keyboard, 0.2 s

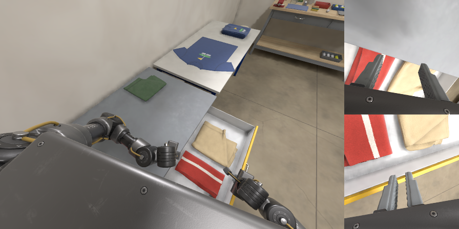R 327 702 98, 22 91 35, 48 -41 77, 15. L 6 664 228, 13 91 40, 28 -42 86, 62. Base. Head 20 54. Camera 1554, 0 81 58, 100 0 0

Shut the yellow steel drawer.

R> d8 s12 e2 B 0 0 2.1
